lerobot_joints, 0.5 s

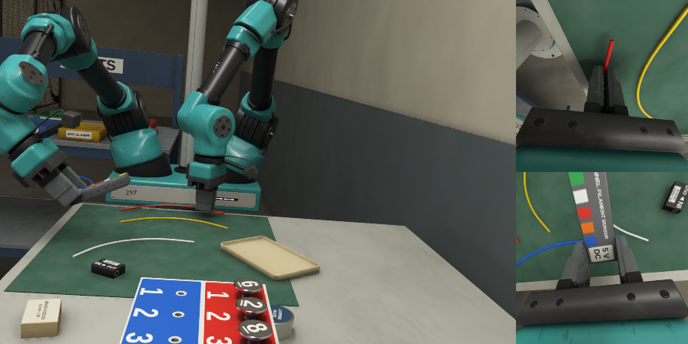R joints 2 54 58 28 71 -102, 765 -197 93, -1 72 -69, 100 0 -1, 34. L joints -23 43 116 -34 34 -63, 556 51 25, 0 0 -100, 89 -45 0, 3. Camera 1673 12 347, -97 13 -20, 11 99 10
{"right_j1.pos": 2.3, "right_j2.pos": 54.4, "right_j3.pos": 58.1, "right_j4.pos": 27.7, "right_j5.pos": 71.5, "right_j6.pos": -101.9, "right_grip.pos": 36, "left_j1.pos": -23.3, "left_j2.pos": 43.0, "left_j3.pos": 115.7, "left_j4.pos": -33.9, "left_j5.pos": 34.1, "left_j6.pos": -62.9, "left_grip.pos": 3}

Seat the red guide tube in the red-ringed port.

{"right_j1.pos": 2.4, "right_j2.pos": 54.5, "right_j3.pos": 58.0, "right_j4.pos": 27.8, "right_j5.pos": 71.5, "right_j6.pos": -101.9, "right_grip.pos": 0, "left_j1.pos": -29.8, "left_j2.pos": 40.1, "left_j3.pos": 103.0, "left_j4.pos": -22.5, "left_j5.pos": 48.9, "left_j6.pos": -78.9, "left_grip.pos": 0}
